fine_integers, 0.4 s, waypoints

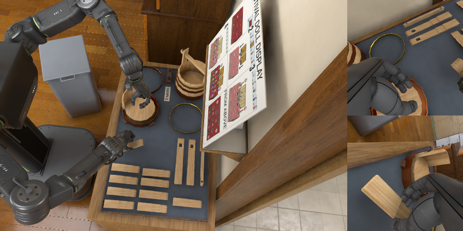R 523 -84 92, 46 0 -89, -26 96 -13, 26, tips 13 19 104, 20 58 105, 6 58 105, -8 34 49, -18 33 44. L 537 62 183, -37 -33 -87, -90 -11 42, 20, tips 12 -23 104, 20 -55 106, 6 -56 105, -9 -34 55, -18 -33 49. Base. Camera 669 -495 1183, 2 46 -89, 99 8 6
52313,-8360,9223,-3901,26335,-929,2615,1282,1929,10437,1973,5760,10499,574,5848,10526,-800,3357,4924,-1762,3285,4427,53655,6210,18329,20217,-16849,-1001,2011,1220,-2288,10433,1956,-5548,10550,565,-5570,10525,-862,-3370,5531,-1809,-3338,4914,0,0,0

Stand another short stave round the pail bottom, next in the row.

53080,-4160,14844,-7106,21535,-1761,1143,1379,3194,10149,1897,5137,10340,545,5204,10334,-800,3454,4805,-1749,3336,4368,57571,1000,19073,18041,-13417,-1279,1999,1225,-2211,10430,1950,-5541,10551,567,-5563,10526,-870,-3413,5509,-1796,-3240,5027,-9,-3,0
